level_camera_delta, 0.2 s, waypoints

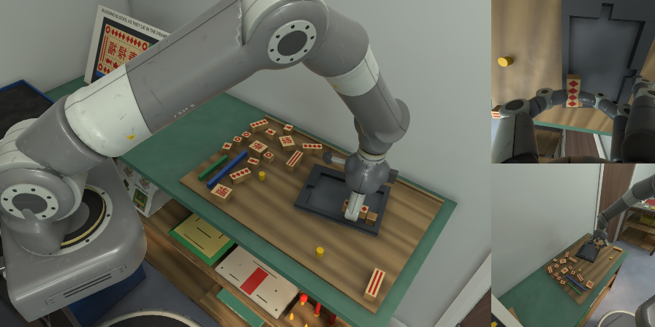R 274 732 625, 2 100 4, 44 -5 90, 16, tips 0 -21 158, 30 108 169, 0 18 160, -30 108 169. Camera 805, 0 68 73, 100 0 0

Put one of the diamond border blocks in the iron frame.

R501503501501500499485t500502499i500500500m500497498r500500500
